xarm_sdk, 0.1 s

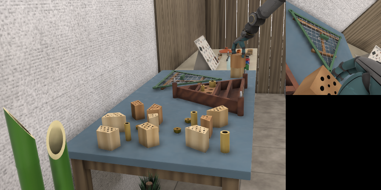R 388 -301 198, 0 0 -100, 73 -69 0, 42, tips 12 11 105, 20 65 105, 5 65 105. Base. Camera 291 1367 491, 35 -89 -28, -93 -35 -8
arm.set_servo_cartesian([388.2, -301.4, 198.3, 179.8, 0.2, 46.6])
arm.set_gripper_position(438)
arm.move_thumb(12.5, 10.6, 104.6)
arm.move_index(20.0, 64.7, 105.3)
arm.move_middle(5.5, 64.7, 105.2)
base.move(0.0, 0.0, 0.0)

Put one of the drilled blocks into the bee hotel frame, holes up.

arm.set_servo_cartesian([392.3, -244.9, 187.0, 179.8, 0.2, 72.5])
arm.set_gripper_position(285)
arm.move_thumb(14.2, 32.9, 100.3)
arm.move_index(19.0, 53.6, 103.3)
arm.move_middle(5.0, 53.1, 102.2)
base.move(-0.1, 0.1, 0.0)
